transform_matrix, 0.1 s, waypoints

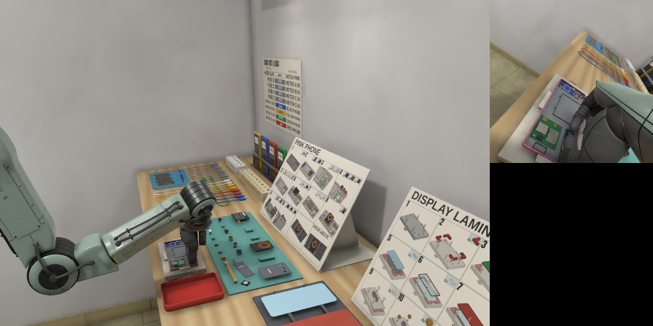R 423 284 17, -2 1 -100, -24 97 1, 1, tips 22 41 129, 24 70 132, 8 52 83, -13 50 73. Camera 619 -723 603, -3 96 -29, 100 1 -5
matrix: -0.971 -0.237 -0.022 0.423 -0.237 0.972 0.008 0.284 0.019 0.013 -1.000 0.017; gripper: 0.001; thumb: 0.022 0.041 0.129; index: 0.024 0.070 0.132; middle: 0.008 0.052 0.083; ring: -0.013 0.050 0.073

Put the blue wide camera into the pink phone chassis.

matrix: -0.972 -0.233 -0.019 0.423 -0.234 0.972 0.014 0.284 0.015 0.018 -1.000 0.018; gripper: 0.002; thumb: 0.022 0.040 0.129; index: 0.024 0.071 0.132; ring: -0.013 0.049 0.074
